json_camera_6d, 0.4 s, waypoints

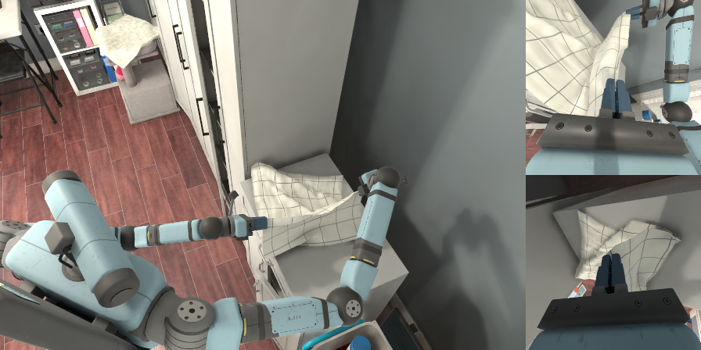R 354 56 1353, -15 25 96, 36 92 -18, 2. L 0 159 1285, 94 -6 33, 34 10 -94, 2. Camera 2162, -1 -61 -79
{"right": {"position": [0.354, 0.056, 1.353], "rotation": [0.922, -0.315, 0.226, 0.357, 0.916, -0.182], "gripper": 0.002}, "left": {"position": [0.000, 0.159, 1.285], "rotation": [-0.021, -0.994, -0.111, 0.338, 0.097, -0.936], "gripper": 0.002}}

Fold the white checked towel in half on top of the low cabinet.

{"right": {"position": [0.332, 0.046, 1.430], "rotation": [0.922, -0.317, 0.224, 0.376, 0.871, -0.315], "gripper": 0.000}, "left": {"position": [-0.022, 0.147, 1.362], "rotation": [-0.185, -0.963, 0.194, 0.390, -0.253, -0.885], "gripper": 0.000}}
